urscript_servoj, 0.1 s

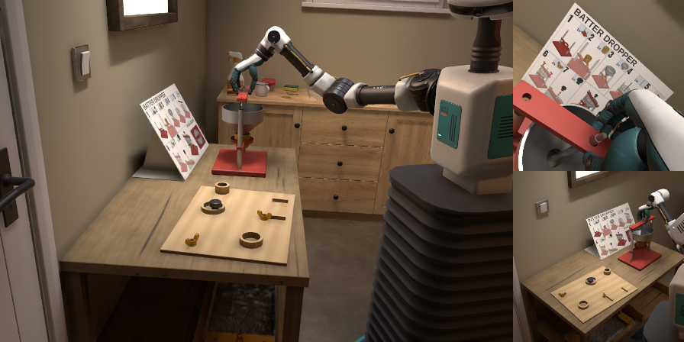R joints 59 61 70 50 -93 -6, 492 -656 291, 1 2 -100, 97 -24 1, 27, tips 15 27 124, 21 69 125, 5 70 125, -13 69 122, -27 67 110. Torso joints 260. Base. Camera 807 931 595, -22 -91 -36, -98 21 5
servoj([1.0329, 1.0606, 1.2231, 0.8749, -1.6317, -0.1128])
rq_move(183)
set_thumb([0.015, 0.027, 0.124])
set_index([0.021, 0.069, 0.125])
set_middle([0.005, 0.070, 0.125])
set_ring([-0.013, 0.069, 0.122])
set_little([-0.027, 0.067, 0.110])
set_torso([0.260])
set_base([0.000, 0.000, 0.0000])

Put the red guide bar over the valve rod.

servoj([1.0008, 1.0728, 1.2380, 0.8967, -1.6119, -0.0985])
rq_move(222)
set_thumb([0.016, 0.044, 0.118])
set_index([0.020, 0.059, 0.123])
set_middle([0.004, 0.066, 0.123])
set_ring([-0.013, 0.067, 0.121])
set_little([-0.028, 0.067, 0.110])
set_base([0.000, 0.000, -0.0001])
